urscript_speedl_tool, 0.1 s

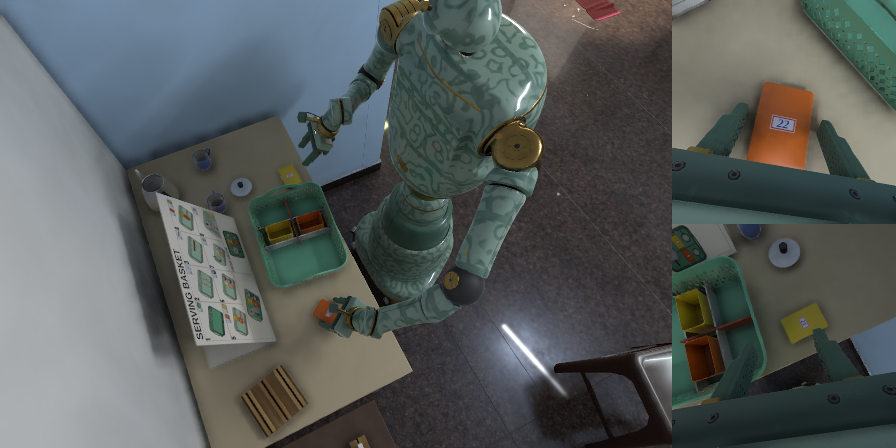R -100 1134 809, -55 83 -12, -21 0 98, 62. L -16 1290 329, -56 76 32, 50 0 87, 77. Base. Camera 1310, 0 90 44, 100 0 0

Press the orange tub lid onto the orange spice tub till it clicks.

speedl(in_tool([0.000, 0.000, 0.000, 0.00, 0.00, 0.00]), a=5) # right
rq_move(111) # right
speedl(in_tool([0.000, 0.001, 0.007, 0.00, 0.00, 0.00]), a=5) # left
rq_move(77) # left
set_base([0.000, 0.000, 0.00])
